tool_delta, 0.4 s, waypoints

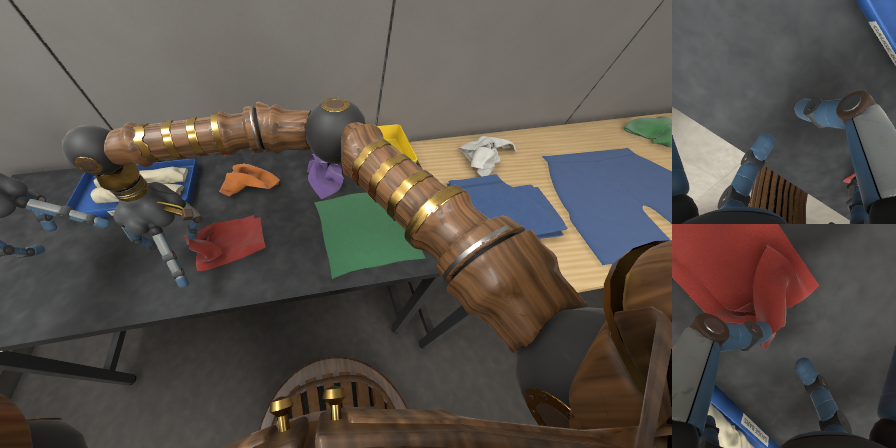R -411 572 365, 0 100 0, -89 0 -47, 44, tips 0 -32 179, 146 0 157, 0 32 179, -146 0 158. L -682 509 330, 0 100 0, -17 0 99, 40, tips 0 30 179, 146 0 157, 0 -30 179, -146 0 158. Base. Head -10 54. Camera 648, 0 81 59, 100 0 0

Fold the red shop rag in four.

R508472460500501510501t500500500i499500500m500501501r500500500 L500500500500500500501t500500500i500500500r499500500 B500500500
